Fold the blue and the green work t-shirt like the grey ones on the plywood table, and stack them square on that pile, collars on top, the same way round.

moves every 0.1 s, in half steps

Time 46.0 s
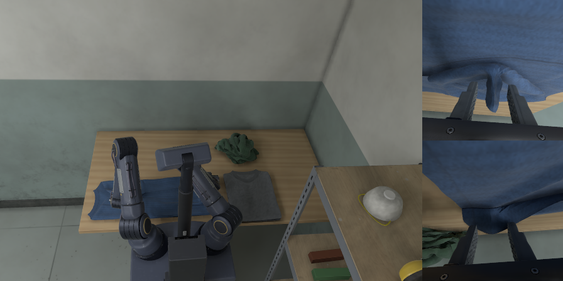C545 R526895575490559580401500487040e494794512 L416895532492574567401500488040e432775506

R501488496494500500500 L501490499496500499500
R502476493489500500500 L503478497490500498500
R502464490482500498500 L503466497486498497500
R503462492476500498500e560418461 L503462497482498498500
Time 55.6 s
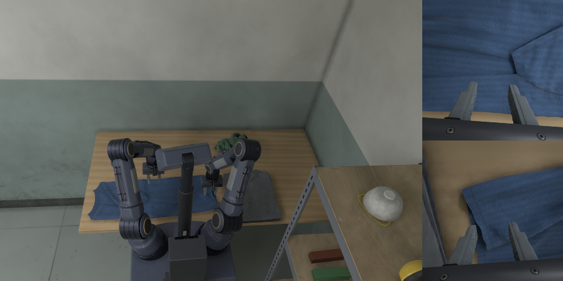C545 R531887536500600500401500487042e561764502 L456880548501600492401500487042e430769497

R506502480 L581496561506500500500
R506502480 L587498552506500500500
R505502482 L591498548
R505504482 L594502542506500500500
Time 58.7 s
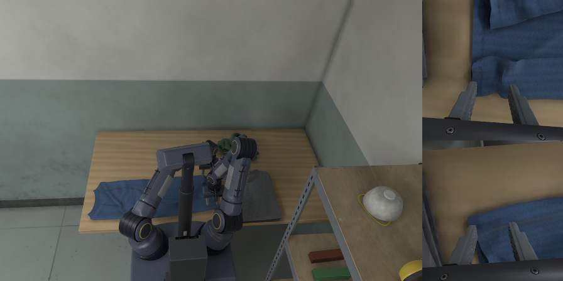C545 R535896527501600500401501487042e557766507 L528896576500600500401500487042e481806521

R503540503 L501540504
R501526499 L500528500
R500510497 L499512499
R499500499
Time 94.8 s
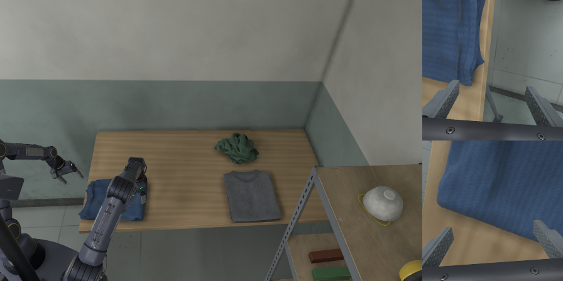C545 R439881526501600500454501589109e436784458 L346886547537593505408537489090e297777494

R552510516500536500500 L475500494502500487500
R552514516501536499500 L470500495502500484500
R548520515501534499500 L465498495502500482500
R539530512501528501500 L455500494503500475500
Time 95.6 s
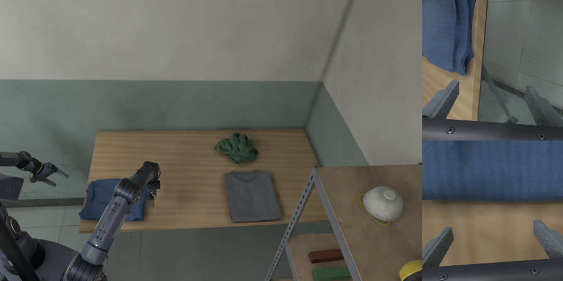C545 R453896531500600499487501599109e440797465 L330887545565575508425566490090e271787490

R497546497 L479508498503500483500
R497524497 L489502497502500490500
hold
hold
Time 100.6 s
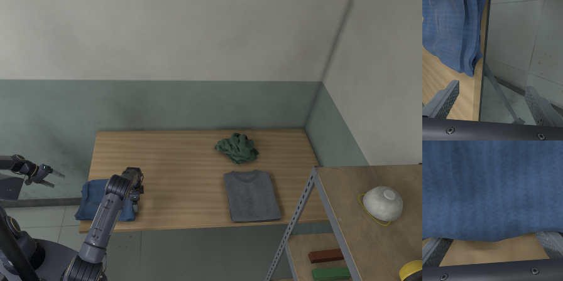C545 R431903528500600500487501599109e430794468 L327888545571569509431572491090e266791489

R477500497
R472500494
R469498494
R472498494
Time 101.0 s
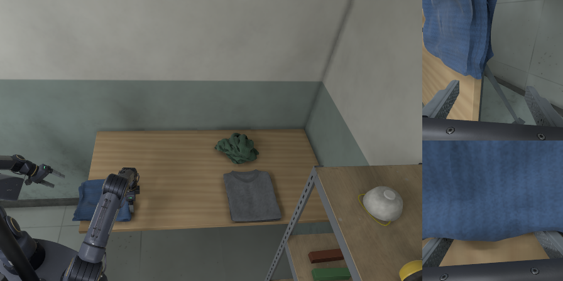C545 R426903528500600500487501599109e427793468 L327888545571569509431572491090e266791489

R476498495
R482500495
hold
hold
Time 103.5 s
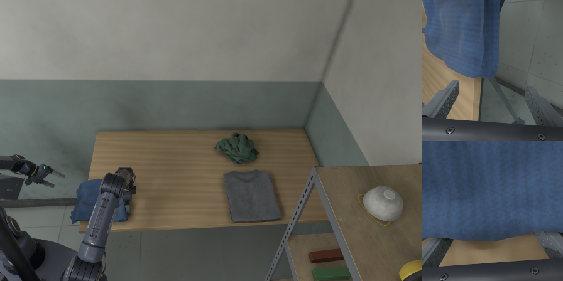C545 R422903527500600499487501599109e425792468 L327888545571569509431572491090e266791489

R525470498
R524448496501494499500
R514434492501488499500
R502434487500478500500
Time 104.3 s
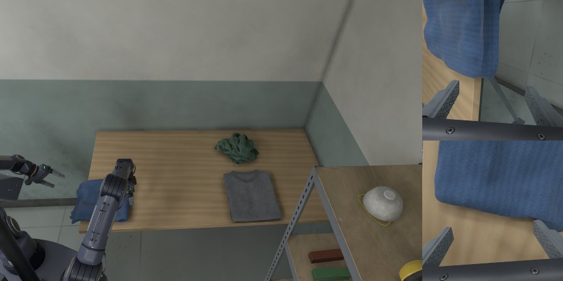C545 R424882524501600500457500590109e429782458 L327889545571569509431572491090e266791489

R487474487500464500500
R485480484500464500500
R483482483499466499500
R483486480497466497500
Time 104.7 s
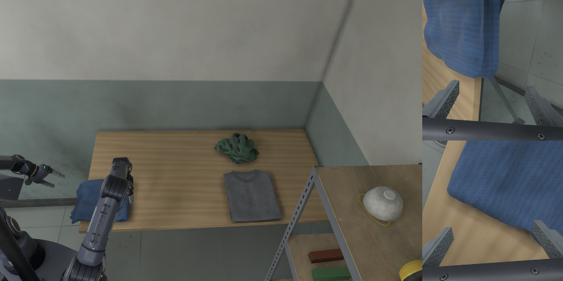C545 R420878521501600500435501576109e430779455 L327888545571569509431572491090e266791489

R480486483497466494500
R479488481497466491500
R476488481497466491500
R478488480496466490500
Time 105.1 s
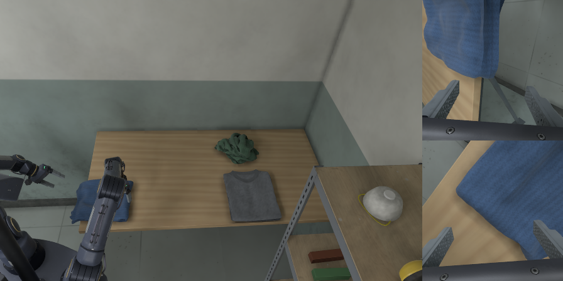C545 R415875518507600499418507557109e428776453 L327888545571569509431572491090e266791489

R476490481496468490500
R475492480496468487500
R473492478496468487500
R471492478496468484500
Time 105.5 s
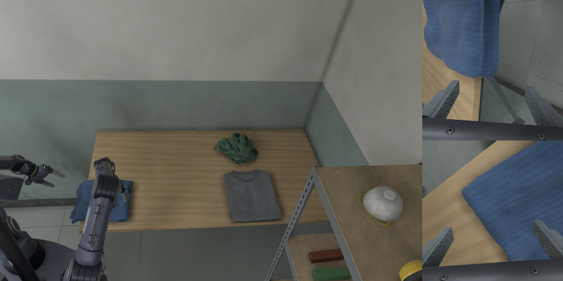C545 R410874514517599498408517535109e423774452 L327888545571569509431572491090e266791489

R471492478496470484500
R471494478496470484500
R471494478495470483500
R469496477495470483500
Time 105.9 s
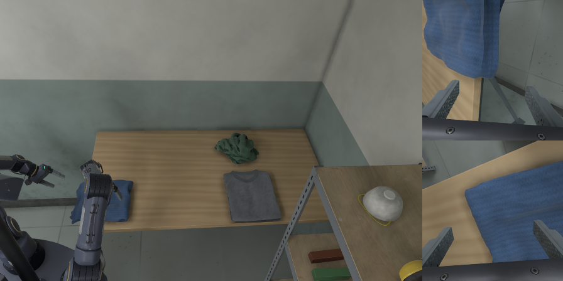C545 R403873510530595500405529513109e417772452 L327888545571569509431572491090e266791489

R468496476495470483500
R469498477497472483500
R472498480496476484500
R478498483496482487500
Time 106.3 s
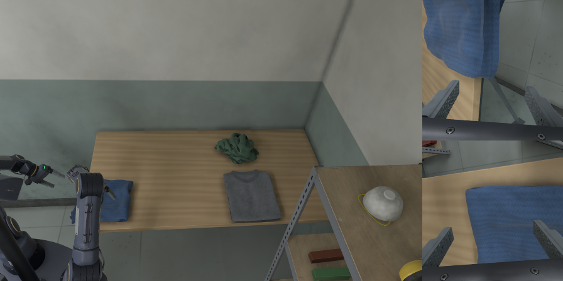C545 R397872506541591504409541493109e409771451 L327888545571569509431572491090e266791489

R483498488499486490500
R493500493
R499500496
R500500497500500500500
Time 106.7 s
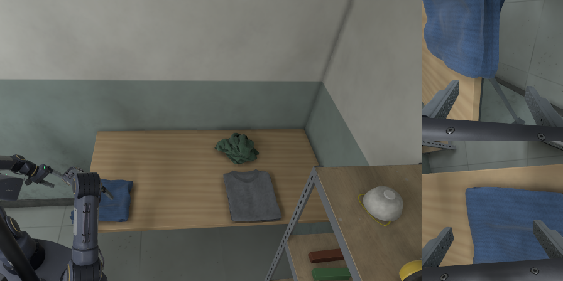C545 R395872505543590506411544489109e406771451 L327888545571569509431572491090e266791489

R500498497
hold
L501498499
L504498499 B499501500
B498503500
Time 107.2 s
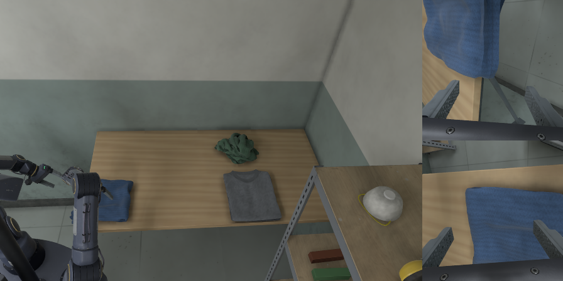C545 R395872505543590506411544489109e406771451 L327888545571569509431572491090e266791489

L507498499 B498504499
L508498500 B498504499
L513498499 B497505499
L513498499 B496506499
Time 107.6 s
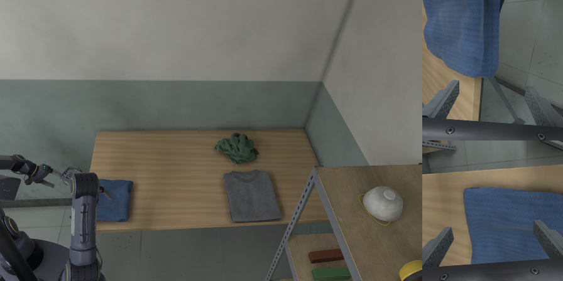C545 R393872504543590506411544489109e404771451 L327889545571569509431572491090e265791490

L514498500 B496507499
L517498500 B496507499
L520498500 B495508499
L520498500500498500500 B494509499
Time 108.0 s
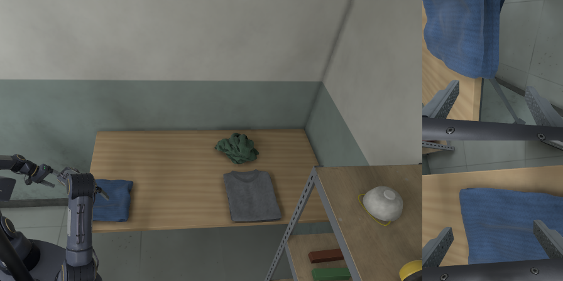C545 R390872503543590506411544489109e401771450 L327889545571569509431572492090e263791491

L520498500 B494510499
L521498502 B494511499
L525498503 B493512498
L524498502 B493512498
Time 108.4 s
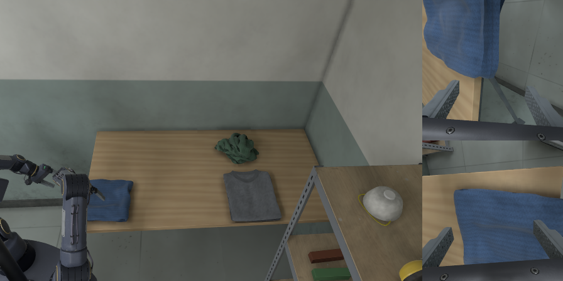C545 R385872503543590506411544490109e396771449 L327889546571569509431572491090e259791492

L525498500 B492512498
L528498500 B492513499
L530498502500498500500 B492513498
L528498503 B492514498
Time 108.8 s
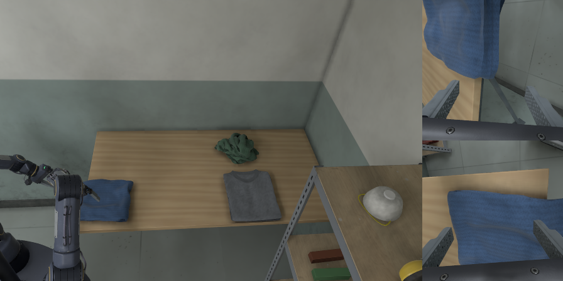C545 R379872501543590505411544490109e390771448 L327889545571569509431572491090e256792493

L530498502 B492514498
L530496502 B491515498
L527498502 B491514498
L530498502 B491515498
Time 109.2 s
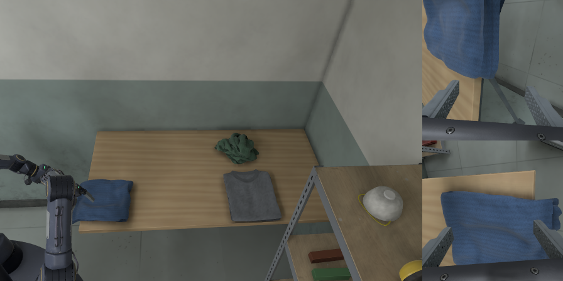C545 R372872500544590505411544491109e383771446 L327888545572569508431572491090e252792495

L533498502500498500500 B491515498
L531498503 B491515498
L530498502 B491515498
L533498502 B491515498
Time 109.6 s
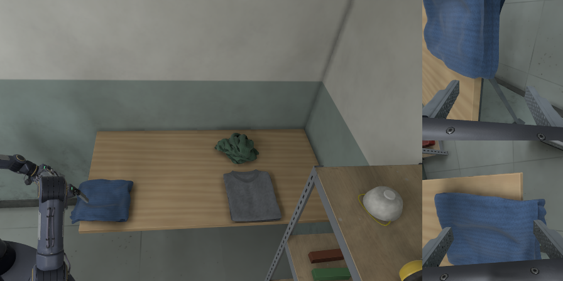C545 R365872499543590505411544491109e376771445 L327888545572569509431572491090e249793497

L530498502 B491515498
L533498502500498500500 B491515498
L528498503 B492514498
L531498503 B492514498
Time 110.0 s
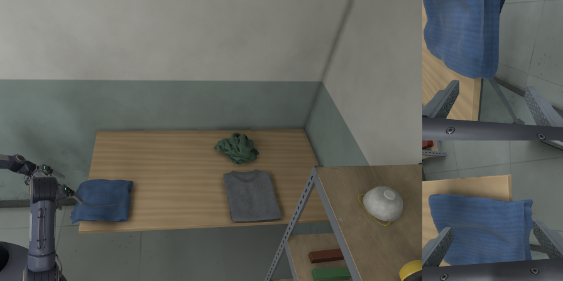C545 R359872497544590505410544492109e369771444 L327889545572569509431572491090e246794498

L528498503 B492514498
L527498502 B492513498
L525498500 B492513498
L525498500501498501500 B493512499
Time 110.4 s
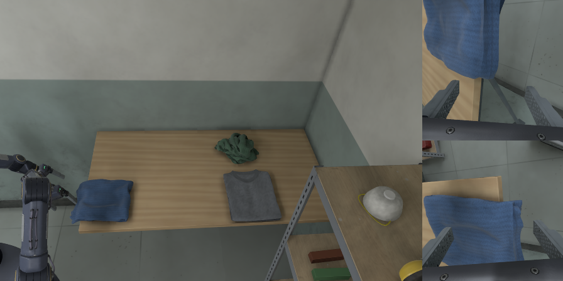C545 R353872496544590504410544492109e362771443 L327889545572569508431572491090e244794500

L524498502 B493511499
L521498502 B493511499
L523498500 B494511498
L520498500 B494510498
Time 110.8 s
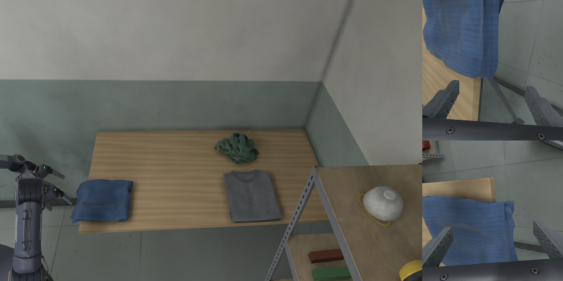C545 R347872495544590504410544493109e357771442 L326888545571570509431572491090e242794501

L520498500 B495508499
L518498499 B495508499
L516498499 B496507499
L511498500500498500500 B496507499
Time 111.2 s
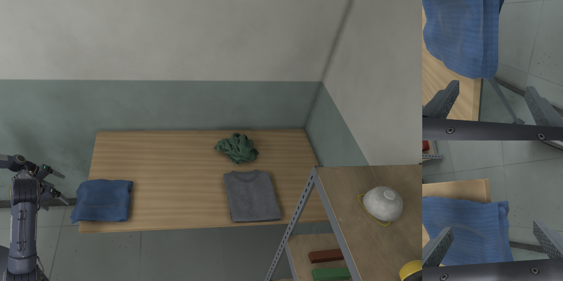C545 R344872495544590504410544493109e353771441 L327889545571570508431572491090e241795501

L511496500 B497506499
L510498499 B497505499
L508498500 B498503500
L507498499 B498502500
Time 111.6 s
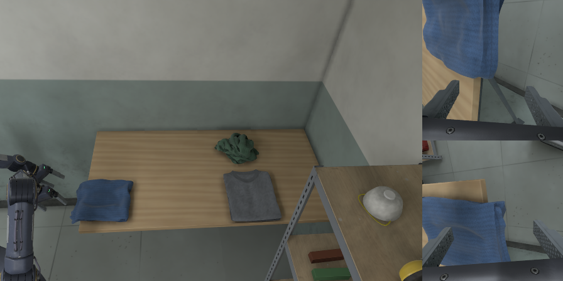C545 R342872494544590504410544493109e351771441 L326888545571570509431572491090e241795502

B499502500
hold
hold
hold
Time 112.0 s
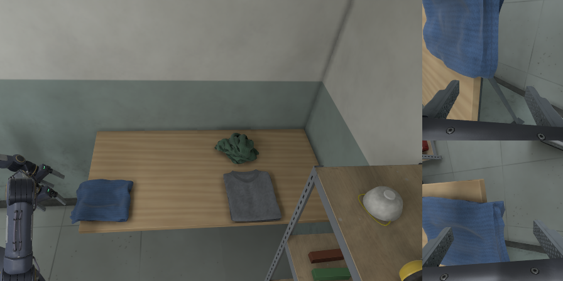C545 R341872494544590504410544493109e350771441 L326889545571570509431572491090e240795502

hold
hold
R496504499502500493500 L500500497500500497520
R493512501502498487500 L501504499501500496500
R489520503502496479500 L501508499502500493500
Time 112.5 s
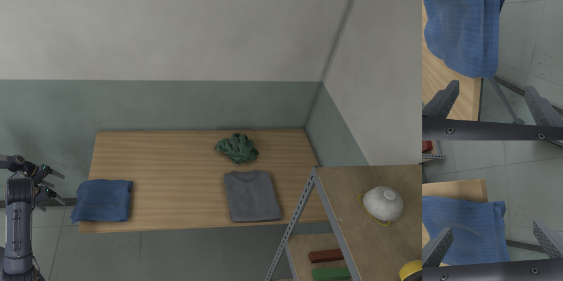C545 R340874495548588505412548493109e347772442 L326889545572569509432573491090e239796502

R487526504503498475500 L504510496502500490500
R487532504503498469500 L504514496503500486500
R489536503503496466500 L507516499503500483500
R491540503503496466500 L508518500503500480500
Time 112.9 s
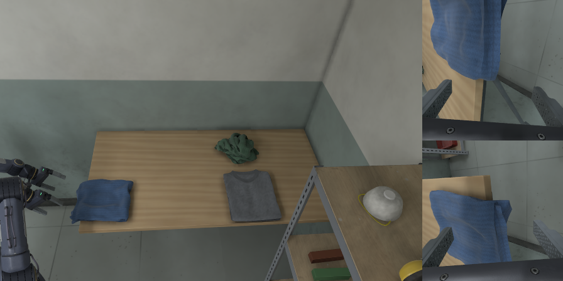C545 R338881496566575507425566492109e332780448 L327892545579561510439579492110e232806505

R496540504505498468500 L508518500503500480500
R497544503505498465500 L510522499503500480500
R497544503505498465500 L510524499502500479500
R500546500503498466500 L510524499503500477500
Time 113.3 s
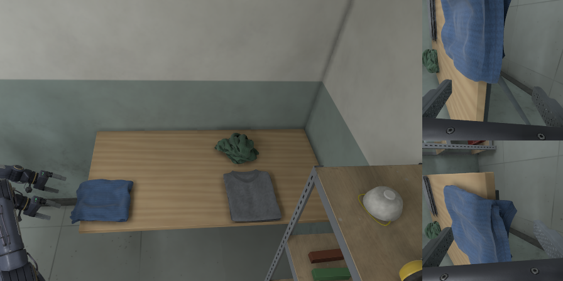C545 R337890497582556510445583493109e316794454 L329897545587549511452587494110e224822507

R501546499503500466500 L513526499505500476500
R507548499503500466500 L516528499503500475500
R513550499505498468500 L517528500503500475500
R518548499505498470500 L517528500503500475500
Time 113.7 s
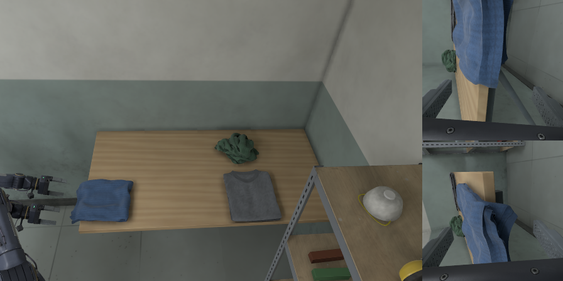C545 R338900497594533512467594495109e304813457 L332903546594532512469595496110e219844506

R518544499505500473500 L516528499503500475500
R517536500503500477500 L514524500505500479500
R514528500503500483500 L511520500502500484500
R507514499503500492500 L507508499500500492500
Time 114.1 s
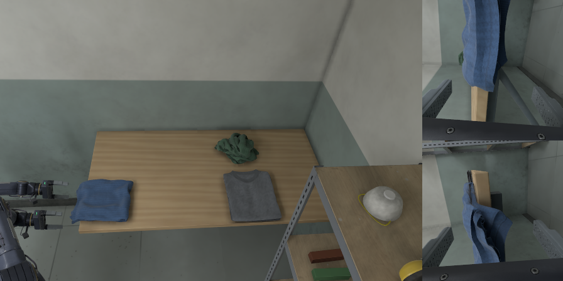C545 R341909498598516513484599498109e300829458 L335909546598516512484599498110e219861503

L503502497
R500498497500500500500
hold
R501498499
R506498500
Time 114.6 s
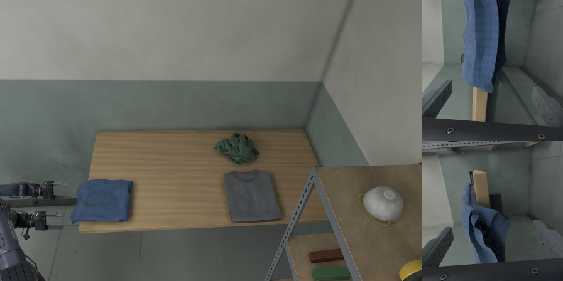C545 R342909498598515512485599498109e299831458 L335909546598515512485599498110e220862503

R511498500
R513498499
R513498499
R513498499
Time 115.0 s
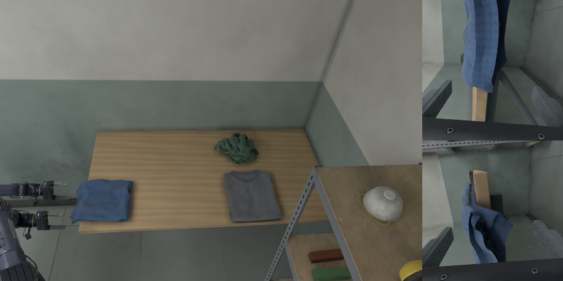C545 R344909498598515512485599498109e300830458 L335909546598515512485599498110e220862503

R513498499
R511498500
R511498500
R513498502
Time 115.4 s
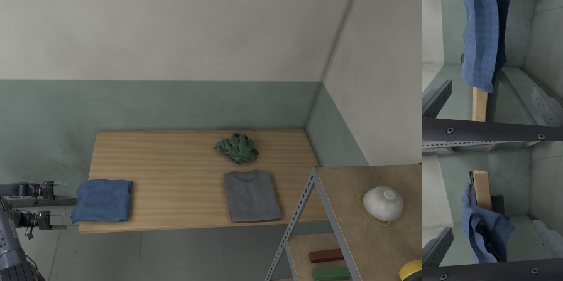C545 R346909499598515512485599498109e301830459 L335909546598515512485599498110e220862503

R511498500
R513498499
R513498499
R513498499
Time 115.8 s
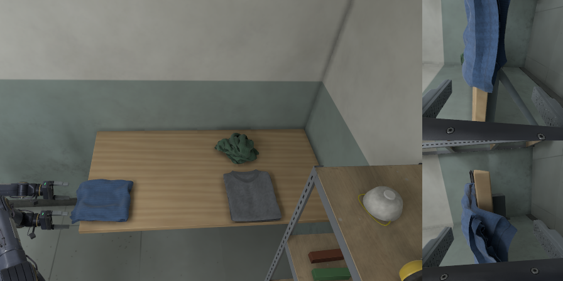C545 R349909499598515512485599498109e302830459 L335909546598515512485599498110e220862503

R513498499
R511500500
R511500500
R513498499
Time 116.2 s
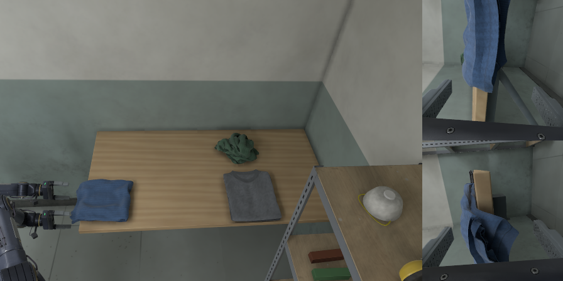C545 R351909499598515512485599498109e303829460 L335909546598515512485599498110e220862503

R513496499
R511498500
R511498500e513498507
R513498499
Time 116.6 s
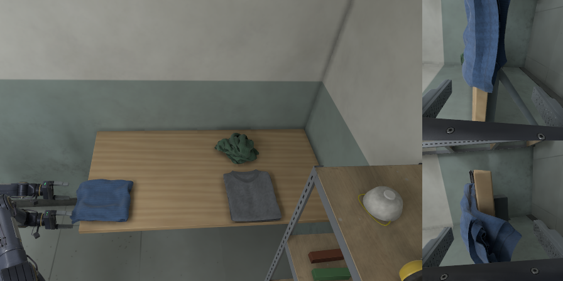C545 R353909500598515512485599498109e305829461 L335909546598515512485599498110e220862503

R514498500
R513498502
R511498500
R513498499
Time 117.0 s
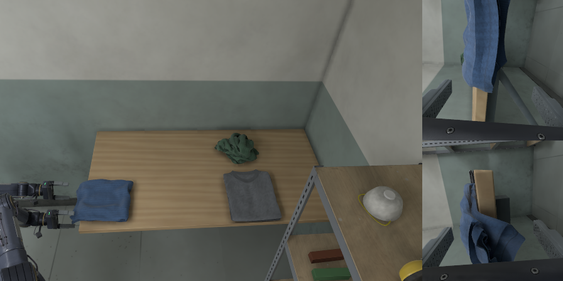C545 R356909500598515512485599498109e306828462 L335909546598515512485599498110e220862503

R513498499
R511498500
R511498500
R513498499
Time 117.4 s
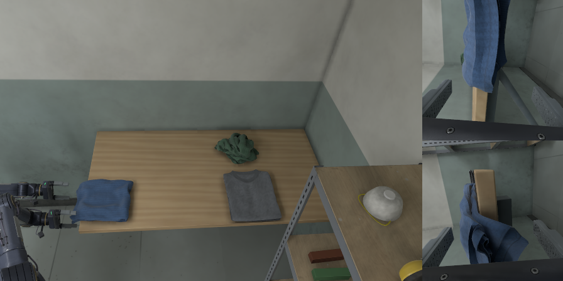C545 R359908501598515512485599498109e307828462 L335909546598515512485599498110e220862503

R513498499
R513498499
R513498499
R511498500
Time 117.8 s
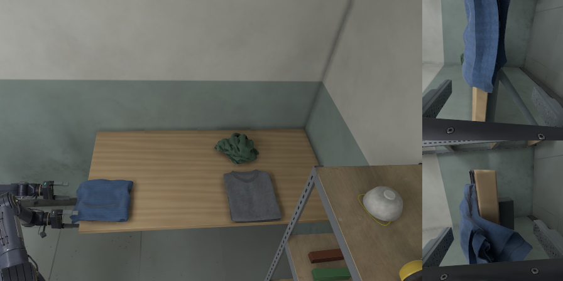C545 R361908501598515512485599498109e308828463 L335909546598515512485599498110e220862503

R511498500
R511498500
R508498500
hold
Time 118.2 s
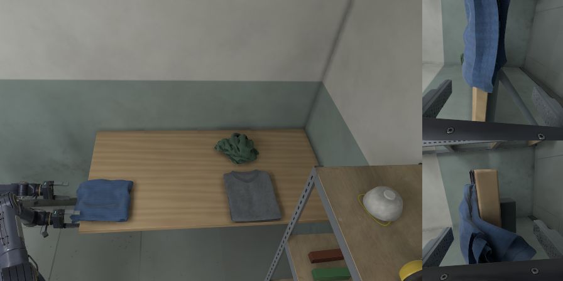C545 R363908501598515512485599498109e309827463 L335909546598515512485599498110e220862503

hold
hold
R494496497500500500460
R489490494500500500460
R489486494500500500460
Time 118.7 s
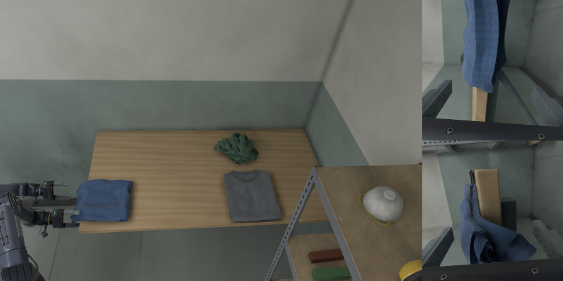C545 R362908501598515512485599498101e309827463 L335909546598515512485599498110e220862503

R490484496500500500460
R496484496500500500460
R500484497500500500460
R504482499500500500460
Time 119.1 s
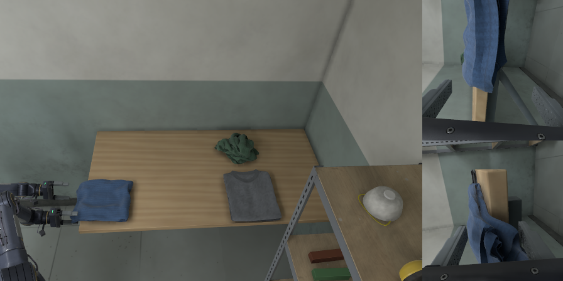C545 R361904501598515513485599498063e308824462 L335909546598515512485599498110e220862503

R507484499500500500460
R506490497500500500460
R503496497500500500490
R501498499501500501490
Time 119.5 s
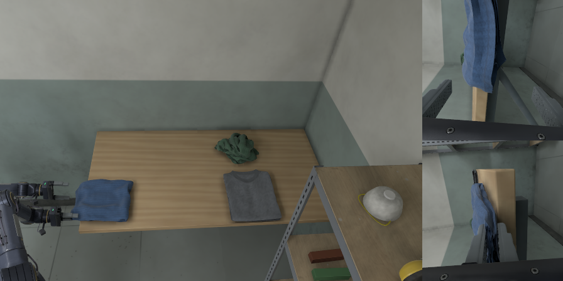C545 R362902501598515513485599498010e308822462 L335909546598515512485599498110e220862503

R501498499501500501495
R500498497501500499495
R500500497501500499493
R501500499500500500490
